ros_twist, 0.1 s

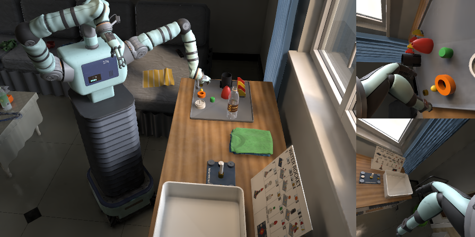R 405 -10 643, 0 0 -100, 100 0 0, 81, tips 13 -10 103, 18 89 104, 3 90 105. L 83 665 108, -53 8 -84, -15 -99 0, 70, tips 12 2 105, 18 -81 106, 4 -81 105. Base. Camera 1483 -381 1242, -66 40 -63, 53 85 -2

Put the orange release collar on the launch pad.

right_twist: {linear: {x: 0.000, y: 0.000, z: 0.000}, angular: {x: 0.00, y: 0.00, z: 0.00}}
right_gripper: {position: 0.081}
right_thumb: {thumb_x: 0.000, thumb_y: 0.000, thumb_z: 0.000}
right_index: {index_x: 0.000, index_y: 0.000, index_z: 0.000}
right_middle: {middle_x: 0.000, middle_y: 0.000, middle_z: 0.000}
left_twist: {linear: {x: -0.013, y: 0.008, z: -0.168}, angular: {x: -0.05, y: 0.04, z: 0.04}}
left_gripper: {position: 0.070}
left_thumb: {thumb_x: 0.000, thumb_y: 0.000, thumb_z: 0.000}
left_index: {index_x: 0.000, index_y: 0.000, index_z: 0.000}
left_middle: {middle_x: 0.000, middle_y: 0.000, middle_z: 0.000}
cmd_vel: {linear: {x: 0.000, y: 0.000}, angular: {z: 0.00}}
